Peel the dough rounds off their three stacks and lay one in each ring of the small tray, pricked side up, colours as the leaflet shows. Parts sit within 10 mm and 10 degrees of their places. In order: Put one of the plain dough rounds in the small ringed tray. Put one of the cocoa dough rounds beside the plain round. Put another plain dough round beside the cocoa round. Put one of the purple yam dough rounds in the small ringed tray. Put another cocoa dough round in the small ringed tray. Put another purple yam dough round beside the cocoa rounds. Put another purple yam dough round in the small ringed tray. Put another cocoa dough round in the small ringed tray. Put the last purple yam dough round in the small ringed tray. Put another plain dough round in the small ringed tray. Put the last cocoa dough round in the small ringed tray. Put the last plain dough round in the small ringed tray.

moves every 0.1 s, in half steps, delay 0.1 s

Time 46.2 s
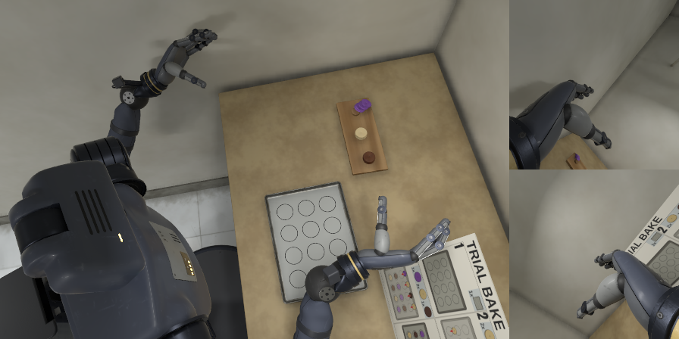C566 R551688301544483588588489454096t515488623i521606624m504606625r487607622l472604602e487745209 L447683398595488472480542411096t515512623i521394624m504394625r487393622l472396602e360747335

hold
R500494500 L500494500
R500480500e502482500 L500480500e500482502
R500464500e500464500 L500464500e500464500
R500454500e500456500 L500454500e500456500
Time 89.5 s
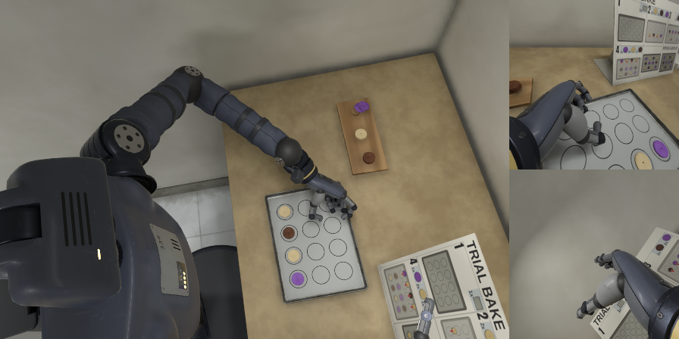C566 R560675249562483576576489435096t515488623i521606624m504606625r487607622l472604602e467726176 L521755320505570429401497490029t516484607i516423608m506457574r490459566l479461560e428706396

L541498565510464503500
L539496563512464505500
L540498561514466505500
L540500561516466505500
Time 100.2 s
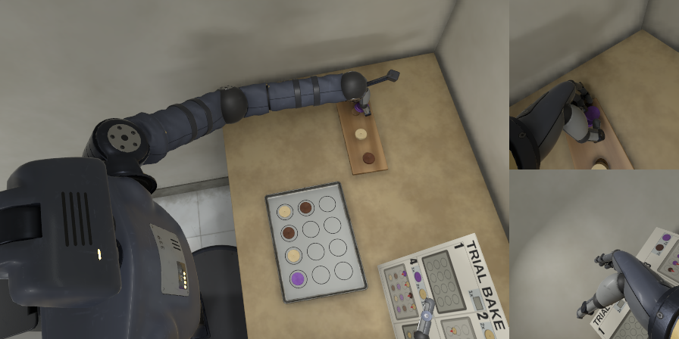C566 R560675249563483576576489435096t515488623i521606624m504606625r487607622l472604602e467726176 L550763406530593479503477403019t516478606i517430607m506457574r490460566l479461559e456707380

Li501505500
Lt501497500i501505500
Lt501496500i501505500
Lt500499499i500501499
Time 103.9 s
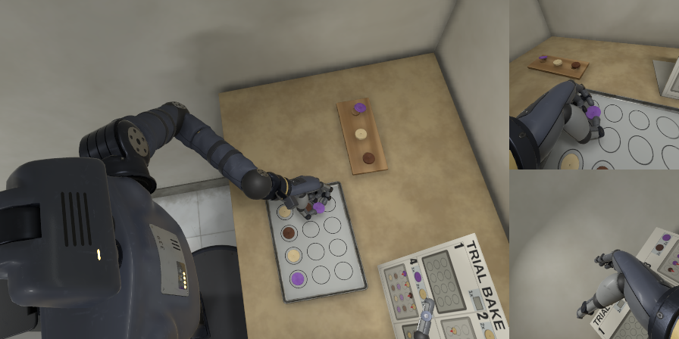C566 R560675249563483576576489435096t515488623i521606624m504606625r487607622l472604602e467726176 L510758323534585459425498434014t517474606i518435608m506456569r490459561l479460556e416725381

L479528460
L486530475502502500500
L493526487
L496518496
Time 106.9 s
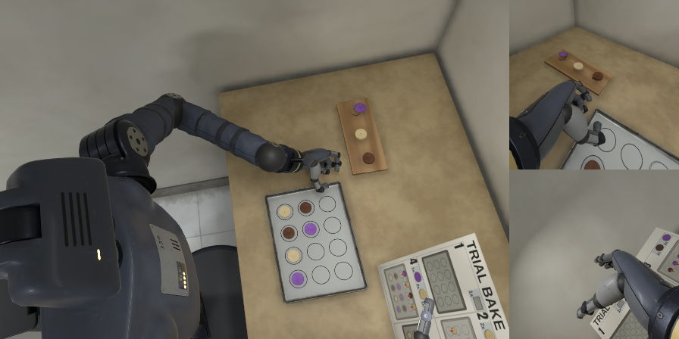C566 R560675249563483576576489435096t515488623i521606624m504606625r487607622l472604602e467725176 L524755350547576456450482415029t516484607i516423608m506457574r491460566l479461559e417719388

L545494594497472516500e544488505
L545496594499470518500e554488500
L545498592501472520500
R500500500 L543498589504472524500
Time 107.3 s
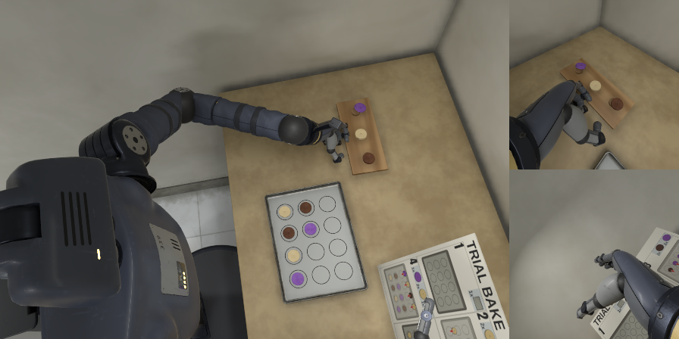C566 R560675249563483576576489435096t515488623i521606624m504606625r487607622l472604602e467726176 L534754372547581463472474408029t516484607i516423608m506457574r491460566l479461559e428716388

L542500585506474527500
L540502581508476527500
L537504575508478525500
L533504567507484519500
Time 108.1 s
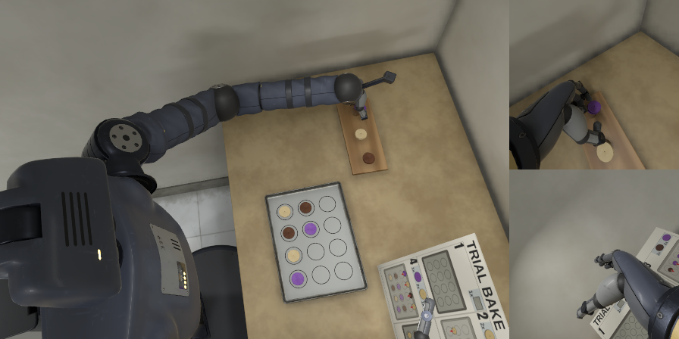C566 R560675249563483576576489435096t515488623i521606624m504606625r487607622l472604602e467726176 L548757403530593479503477403029t516484607i516423608m506457574r491460566l479461559e453707382

L505510510
hold
hold
hold
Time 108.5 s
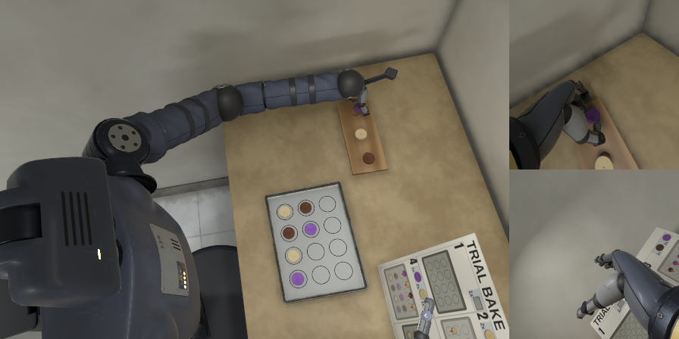C566 R560675249563483576576489435096t515488623i521606624m504606625r487607622l472604602e467726176 L549758405530593479503477403029t516484607i516423608m506457574r491460566l479461559e454707382

hold
L500514500500498498500t501495500i501505500
L498524500500498496500
L496524500i501505500
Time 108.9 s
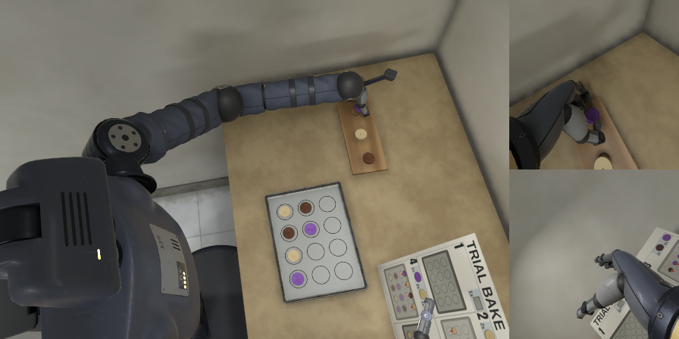C566 R560675249563483576576489435096t515488623i521606624m504606625r487607622l472604602e467726176 L549761405532593479504477403024t517480607i517426608m506457574r491460566l479461559e454709381

L496516500500500496500t500497500i500505500
L496510500i500505500
Lt500498500i500505500
Lt501497500i501505500
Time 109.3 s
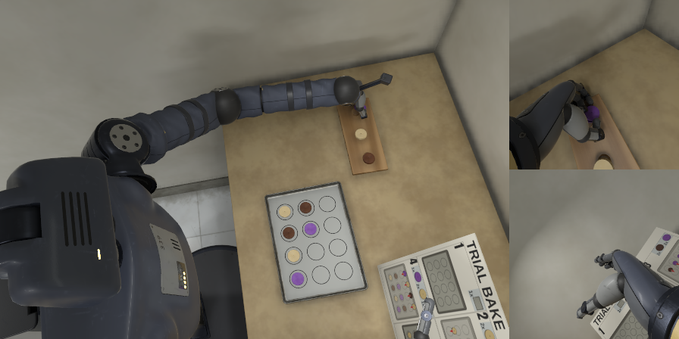C566 R560675249563483576576489435096t515488623i521606624m504606625r487607622l472604602e467726176 L548764405533592479503477403018t517477607i517432608m506457574r491460566l479461559e452710381

Lt501497500i501505500
Lt500500499i500501499
Lt499499498i500502498m500500499r500500499l500500499
L502496500m500500497r500500498l500500498
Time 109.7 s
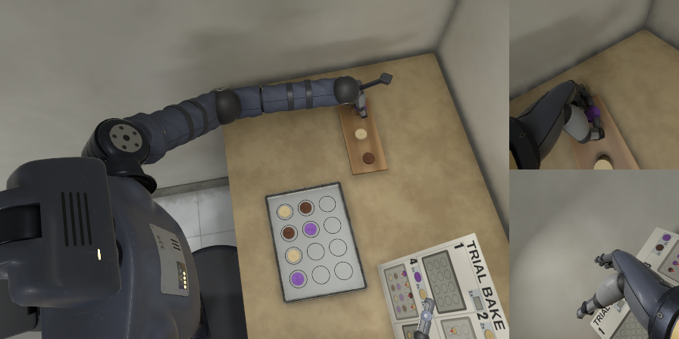C566 R560675249563483576576489435096t515488623i521606624m504606625r487607622l472604602e467726176 L548764405533592479503477403016t517477606i517434608m506457574r491460566l479461559e452710381

L504490500t500497499i500503499r500500497
L504482500m500500497l500499498e503488508
L502474502t500498500r499499498
L500474502
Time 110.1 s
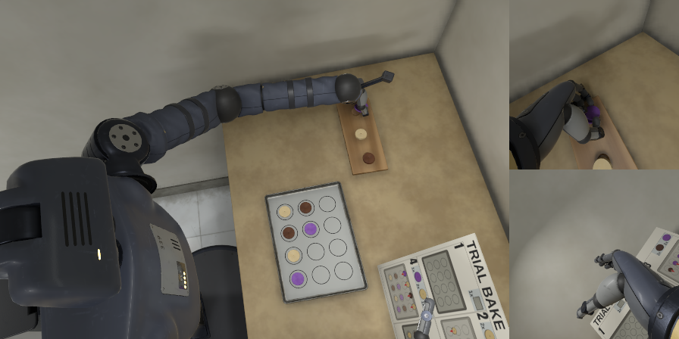C566 R560675249563483576576489435096t515488623i521606624m504606625r487607622l472604602e467726176 L549761405533592480503477403015t517475606i517434608m506457570r491460563l478460557e453709382

L500476500
L500486500
hold
L500500500
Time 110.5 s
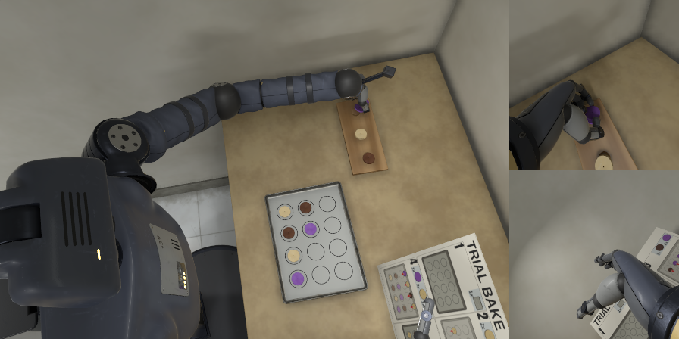C566 R560675249563483576576489435096t515488623i521606624m504606625r487607622l472604602e467726176 L549757405533592479503477403014t517475607i517435608m506457570r490459562l478460556e453707383

hold
L498500498
L495498490
L492496477
L483496459498504494500
L476498440495510488500
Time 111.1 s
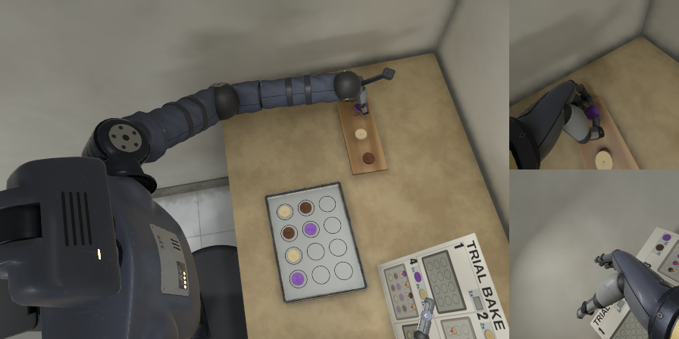C566 R560675249563483576576489435096t515488623i521606624m504606625r487607622l472604602e467726176 L548756402534592479503477403014t517475607i517435608m506457570r490459562l478460556e449709384

L469500426493518481500
L466500415494524475500
L465500409494526475500e425524514
L463500405494528475500e433518511
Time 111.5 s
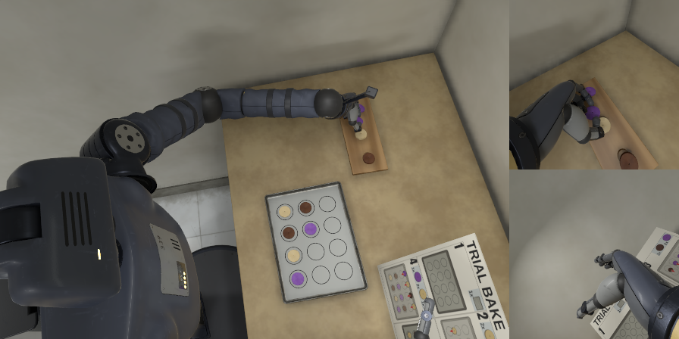C566 R560675249562483576576489436096t515488623i521606624m504606625r487607622l472604602e467726176 L541756384544585470485474405014t517475607i517435608m506457570r490459562l478460556e434715386

L463502401496530480500e437516505
L461502401497530482500e448516498
L461502401501530484500e456514497
L461504401503530486500e464514493
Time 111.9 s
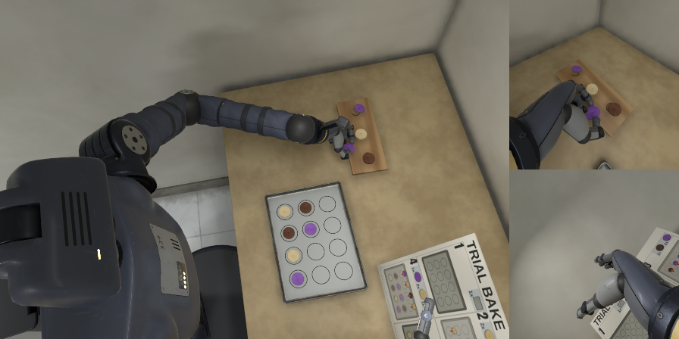C566 R560675249562483576576489435096t515488623i521606624m504606625r487607622l472604602e467726176 L533756362548577459461477411014t517475607i517435608m506457570r490459562l478460556e423719387

L463504401505528488500e473514488
L463504399509528491500e481516485
L463504399511530493500e491518483
L461506401512530497500e497520480
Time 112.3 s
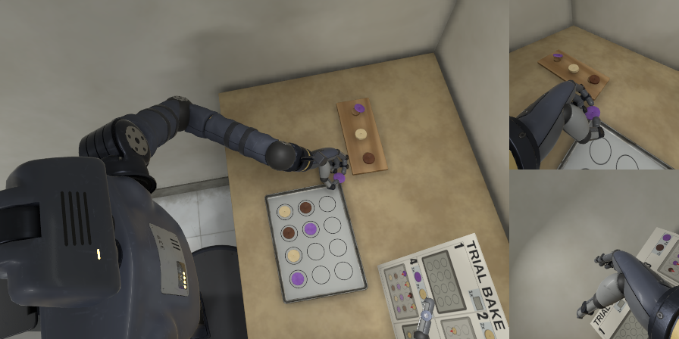C566 R560675249562483576576489435096t515488623i521606624m504606625r487607622l472604602e467726176 L525756340545576453441486421014t517475607i517435608m506457570r490459562l478460556e419723383

L461508401516528499500e506520474
L463508401518528499500
L465510403520528501500
L467512409520526503500
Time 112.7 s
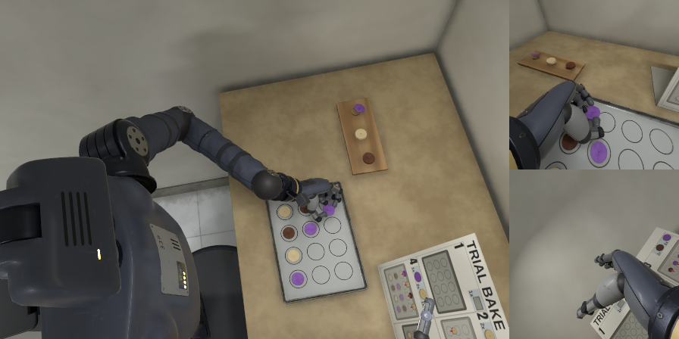C566 R560675249562483576576489435096t515488623i521606624m504606625r487607622l472604602e467725176 L517758321537581453427494432014t517475607i517435608m506457570r490459562l478460556e420726379

L470514420516520503500e523522462
L473516432510512503500e517520463
L480520448
L485524463
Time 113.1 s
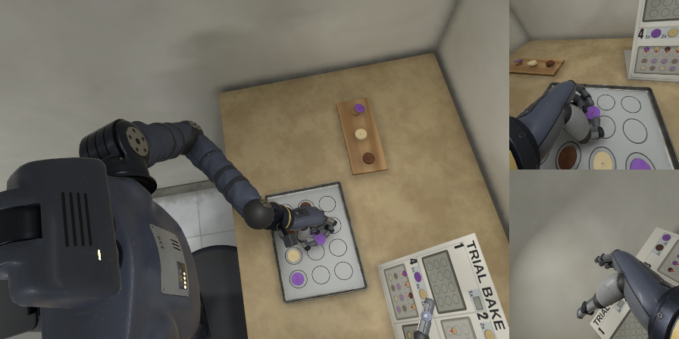C566 R560675249563483576576489435096t515488623i521606624m504606625r487607622l472604602e467726176 L510762302528587459417500444014t517475607i517435608m506457570r490459562l478460556e424732368

L492522479
L497518490
hold
hold
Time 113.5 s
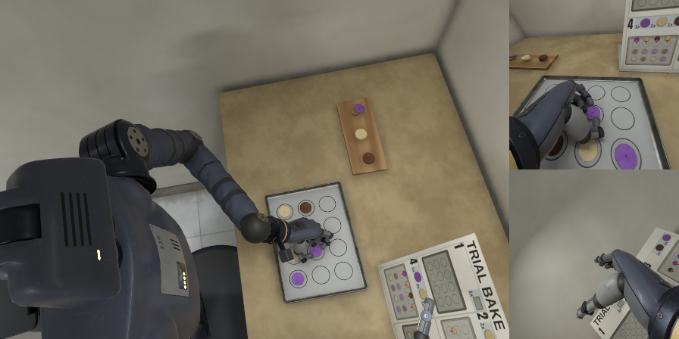C566 R560675249563483576576489435096t515488623i521606624m504606625r487607622l472604602e467726176 L508766297528587459417500444014t517475607i517435608m506457570r490459562l478460556e422734366

hold
L500500500502500500500
hold
Li500501500
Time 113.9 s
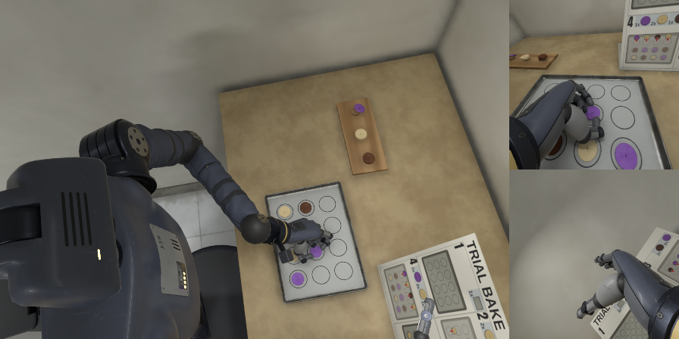C566 R560675249563483576576489435096t515488623i521606624m504606625r487607622l472604602e467726176 L508766297528587459417500444014t517475607i517435608m506457570r490459562l478460556e423734365

Lt500501500i500499500
Lt500503500i500498500
Lt500504500i500496500
Lt499510502i499488500m500500502r500500502l500500501
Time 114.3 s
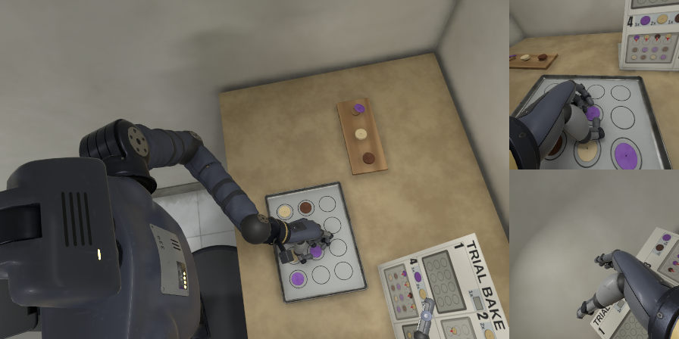C566 R560675249563483576576489435096t515488623i521606624m504606625r487607622l472604602e467726176 L508766297528587459417500444018t517478607i517433608m506457570r490459562l478460556e423734365

Lt498506501m500500503l500501502
Lt499504500m500500503r500500502l501501503
Lt500500499i499498500m500500502r500500502
Lm500500502
L500498502r500500501
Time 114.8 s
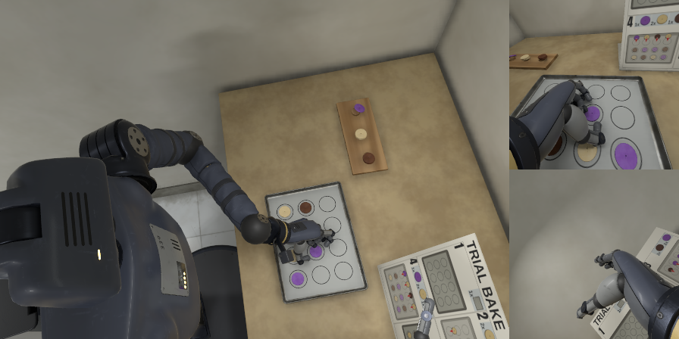C566 R560675249563483576576489435096t515488623i521606624m504606625r487607622l472604602e467726176 L508766297528587459417500444029t516484607i516422608m506457573r490459565l479461559e423734365

L500490504
L503480508498500500500
L514474525492496495500
L525472542487492489500
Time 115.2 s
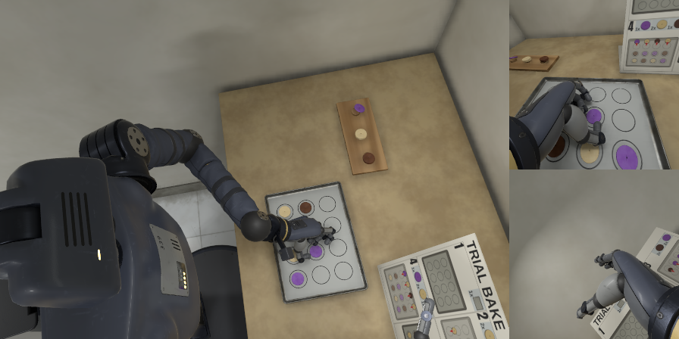C566 R560675249563483576576489435096t515488623i521606624m504606625r487607622l472604602e467726176 L509763299528586458417500444029t516484607i516422608m506457574r490459566l479461559e423734366

L536476561483490485500e483476545
L544480578479488482500
L548484584481486483500
L548490584483486487500
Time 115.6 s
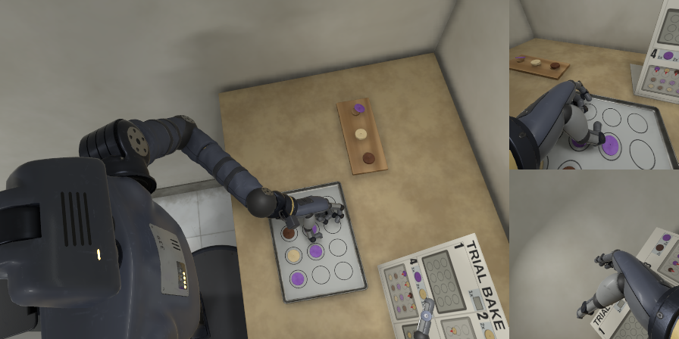C566 R560675249562483576576489435096t515488623i521606624m504606625r487607622l472604602e467725176 L518758313542576450422501437029t516484607i516422608m506457574r490459566l479461559e420729375

L550492584487486489500
L552492586492486493500e506478527
L550494586496486498500e516478525
L550496584498486500500e521480520
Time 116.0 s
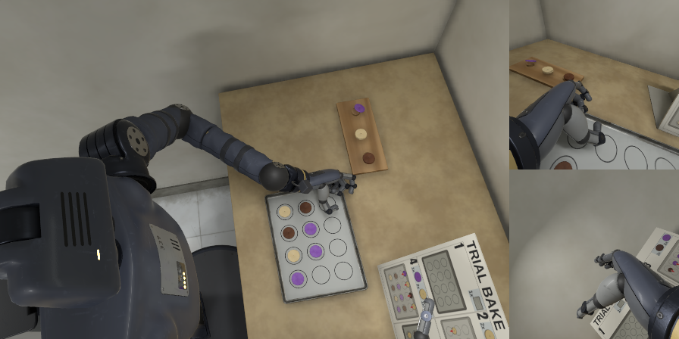C566 R560675249563483576576489435096t515488623i521606624m504606625r487607622l472604602e467725176 L529756332552569449429501429029t516484607i516422608m506457574r490459566l479461559e418725381

L550498584502484502500e527482516
L548500582506486506500
L543500573507488509500
L537500563507490509500
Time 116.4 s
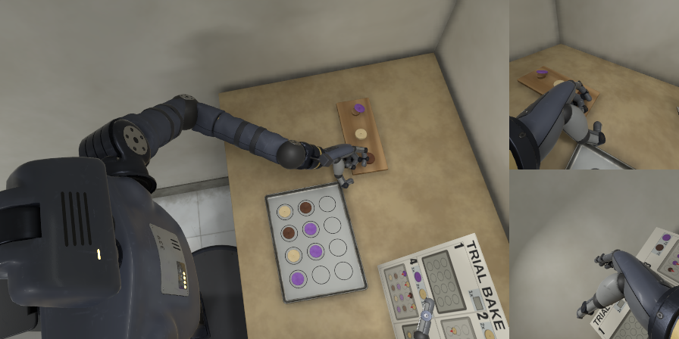C566 R560675249563483576576489435096t515488623i521606624m504606625r487607622l472604602e467726176 L541756352554572457438500422029t516484607i516422608m506457574r490459566l479461559e426719386

L530504550
L523504540502498502500
L514506527
L509504515
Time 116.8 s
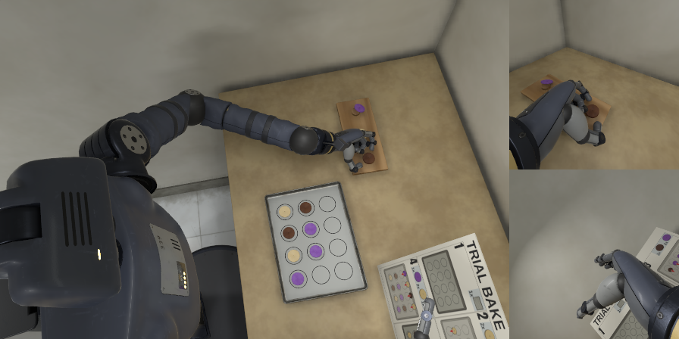C566 R560675249563483576576489435096t515488623i521606624m504606625r487607622l472604602e467726176 L547757361553574460440500420029t516484607i516422608m506457574r490459566l479461559e429717387

L504504506
hold
hold
L506510498t500498500i500503500
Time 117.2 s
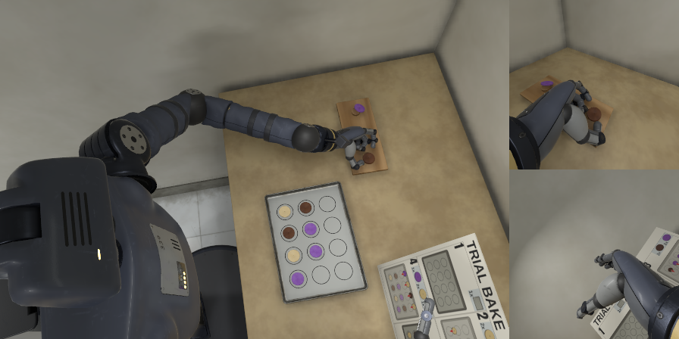C566 R560675249563483576576489435096t515488623i521606624m504606625r487607622l472604602e467726176 L547757362553574460440500420029t516484607i516422608m506457574r490459566l479461559e430717387

L512522499t500496499i500504500
L510522499t501494500i501505500
L504516500t501495500i501505500
L500510500i501505500
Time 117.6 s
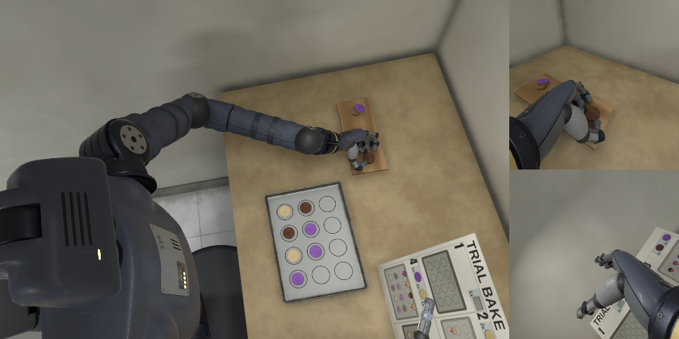C566 R560675249563483576576489435096t515488623i521606624m504606625r487607622l472604602e467726176 L549762362553574460440500420021t517478607i517428608m506457574r490459566l479461559e431719384

Li500505500
Li500505500
Lt500497500i500505500
Lt500496500i501505500
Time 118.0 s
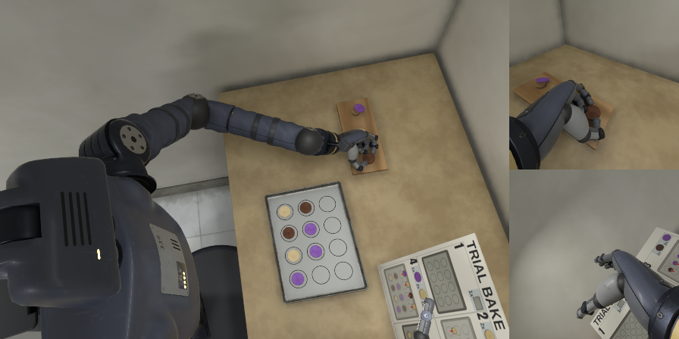C566 R560675249563483576576489435096t515488623i521606624m504606625r487607622l472604602e467726176 L549762362553574460440500420016t517477607i517434608m506457574r490459566l479461559e431719384

Lt500500499i500501499
L500496500t500499498i501502498m500500498r500500499l500500499
L500490500m500500497r500500498l500500498
L500480500t500497499i500503499m500500497r500500497l500500497e503488510
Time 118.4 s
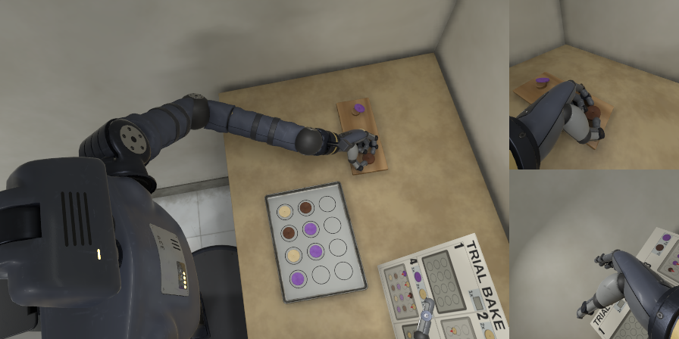C566 R560675249563483576576489435096t515488623i521606624m504606625r487607622l472604602e467726176 L549761362553574460440500420016t517476606i518434607m506457572r490459565l479461558e431719384

L500472500m500500497
L500472500t500498500r500499498
L500478500
L500486500
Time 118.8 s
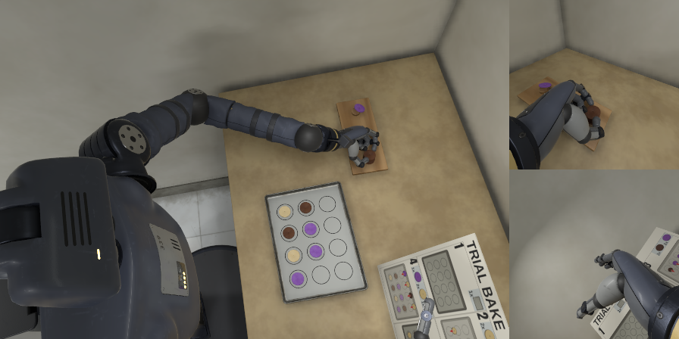C566 R560675249562483576576489435096t515488623i521606624m504606625r487607622l472604602e467725176 L549756362553574460440500420015t517475607i517434608m506457570r490459562l479461556e432716387

L500496500
hold
hold
L495498488
L488496475500502500500
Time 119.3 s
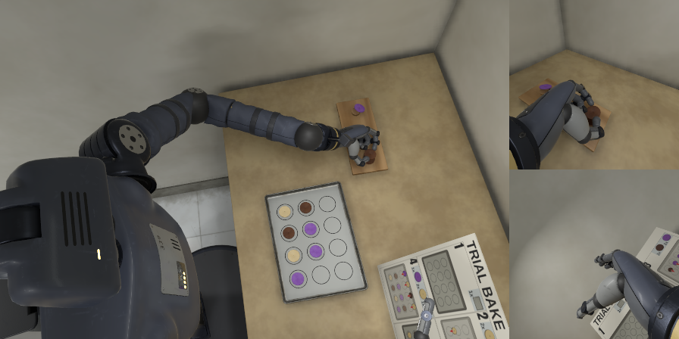C566 R560675249563483576576489435096t515488623i521606624m504606625r487607622l472604602e467725176 L549755362553574460440500420014t517475607i517434608m506457570r490459562l479461556e432716387

L479496458498510498500
L472498446494520496500
L467500433494528494500
L463502425494534494500e483492515
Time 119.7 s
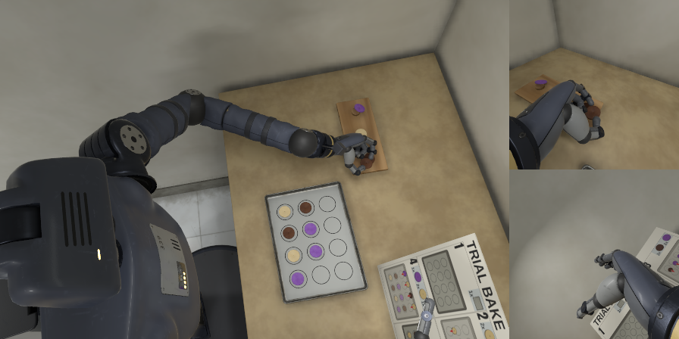C566 R560675249562483576576489435096t515488623i521606624m504606625r487607622l472604602e467725176 L545754353551573454434499425014t517475607i517435608m506457570r490459562l479461556e429717387

L464500421494536494500e491486517
L464500419496538496500
L462502419500538498500
L462502419502538498500
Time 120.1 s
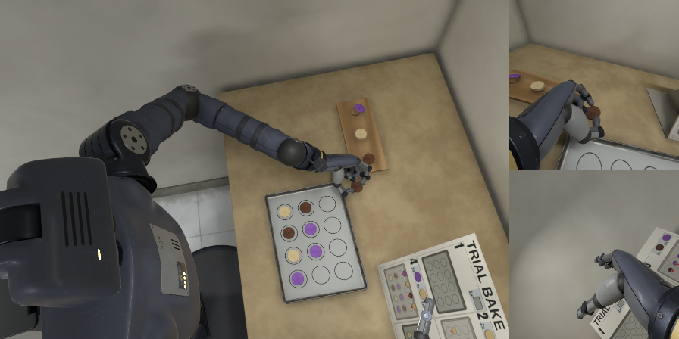C566 R560675249563483576576489435096t515488623i521606624m504606625r487607622l472604602e467726176 L535755333538569439415501448014t517475607i517435608m506457570r490459562l479461556e426714390

L462504419502538498500
L462504421504538500500
L462504421508536501500
L464506423510536501500
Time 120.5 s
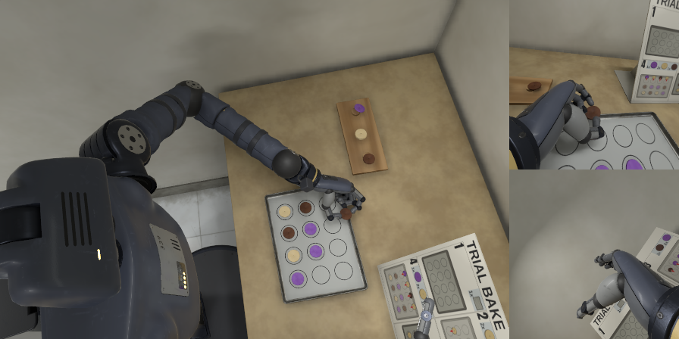C566 R560675249563483576576489435096t515488623i521606624m504606625r487607622l472604602e467726176 L527755317522570433404502471014t517475607i517435608m506457570r490459562l479461556e429713391

L464508423510536503500e546482497
L466508423512536503500e553482492
L465510427514534503500e553486486
L467512431514532503500e552490480
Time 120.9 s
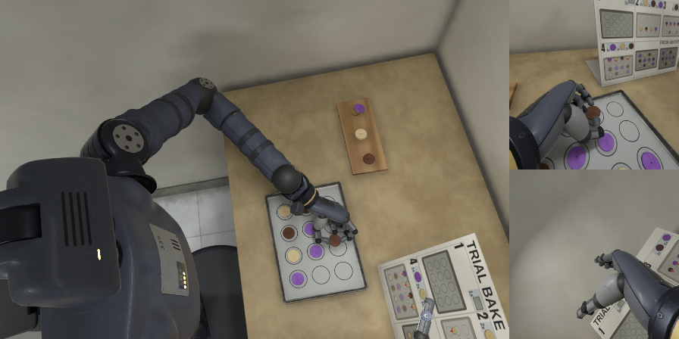C566 R560675249563483576576489435096t515488623i521606624m504606625r487607622l472604602e467726176 L518758298501577436400502501014t517475607i517435608m506457570r490459562l479461556e441709389

L471514438514526503500e544498477
L474518446510520501500e534506474
L479524456506510500500
L484526469
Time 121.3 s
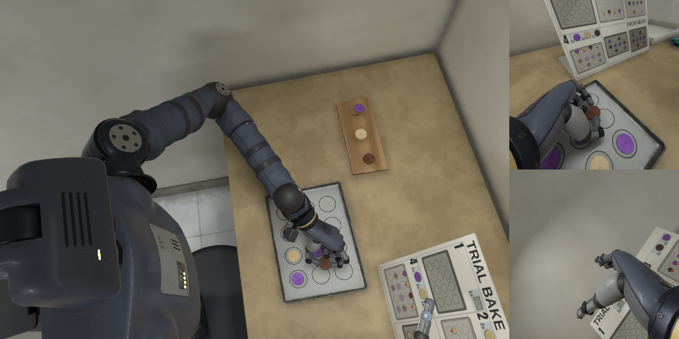C566 R560675249563483576576489435096t515488623i521606624m504606625r487607622l472604602e467726176 L511762285490582444402500519014t517475607i517435608m506457570r490459562l479461556e449711383

L489524481
L496518494
L498510498
hold
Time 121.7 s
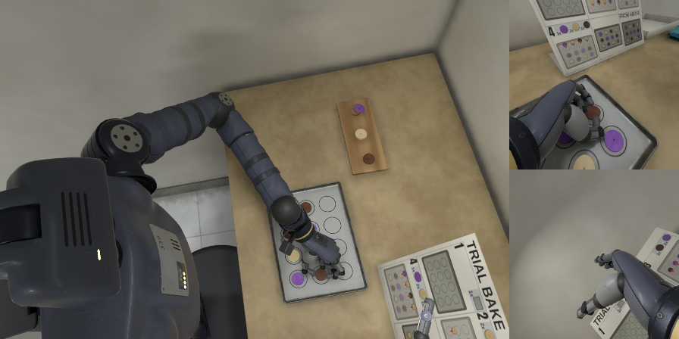C566 R560675249563483576576489435096t515488623i521606624m504606625r487607622l472604602e467726176 L509766282489583445402500519014t517475607i517435608m506457570r490459562l479461556e448714381

hold
hold
Li500501500
Lt499500500i500501500
Lt500502500i500498500
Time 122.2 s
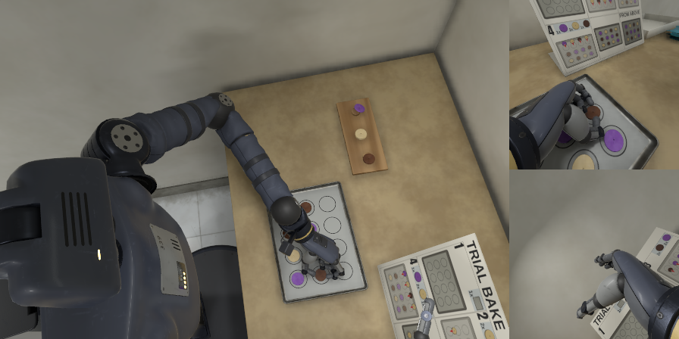C566 R560675249563483576576489435096t515488623i521606624m504606625r487607622l472604602e467726176 L509767282489582444402500519014t517475607i517435608m506457570r490459562l479461556e448714381

Lt500504500i500497499
Lt500505500i499493500m500500501
Lt498508501i498489500m500500502r500500502l500500502
Lt499506500i499491500m500500503
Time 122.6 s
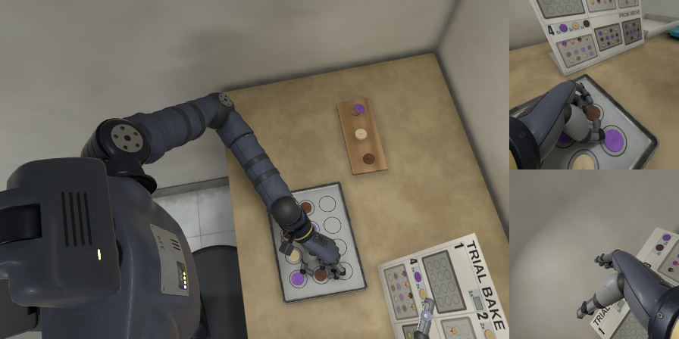C566 R560675249563483576576489435096t515488623i521606624m504606625r487607622l472604602e467726176 L509767282489582444402500519021t517480607i517429608m506457570r490459562l479461556e448714381

Lm500500503r500500502
Lr500500502l501500501
Ll501500501
L502494502m500500501r500501501
L504484506r500501501l500500501
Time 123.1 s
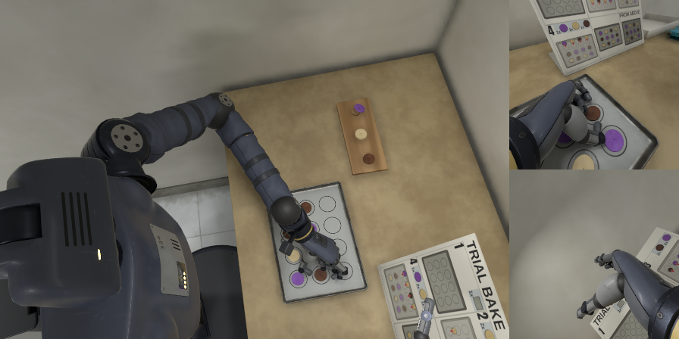C566 R560675249563483576576489435096t515488623i521606624m504606625r487607622l472604602e467726176 L509766282489582444402500519030t516484607i516422607m506457573r490459565l479461559e448714381

L506476521498498502500
L511474539496492504500
L516476555492484505500
L519478564487476507500
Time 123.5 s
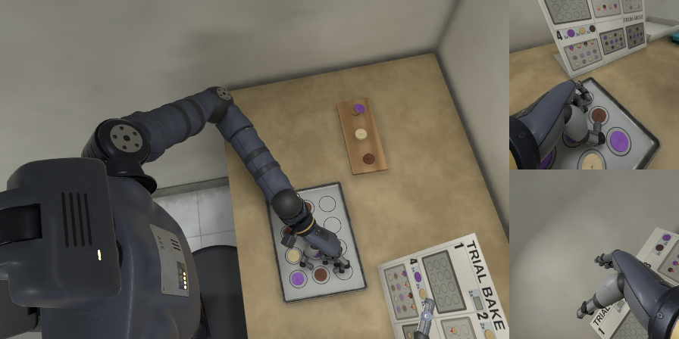C566 R560675249562483576576489435096t515488623i521606624m504606625r487607622l472604602e467726176 L511761288490581442401499514030t516484607i516422607m506457574r490460566l479461560e445710386

L519482568485470507500
L519486570485468507500
L521490572487468509500e462488525
L521490572489468509500e468486522
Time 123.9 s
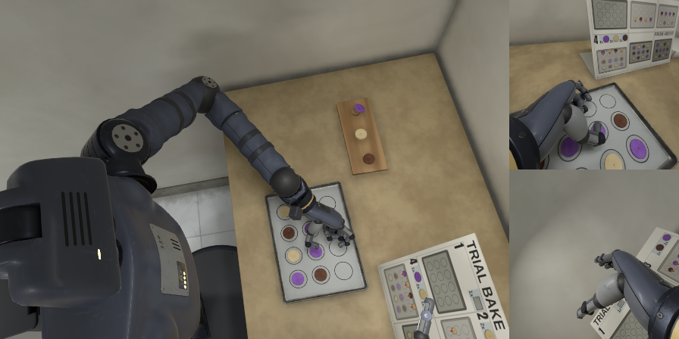C566 R560675249562483576576489435096t515488623i521606624m504606625r487607622l472604602e467726176 L515758301499575434400494495030t516484607i516422607m506457574r490460566l479461560e438709391

L521492572491468509500
L521494572491466509500
L523494572493466510500
L521494572495466512500
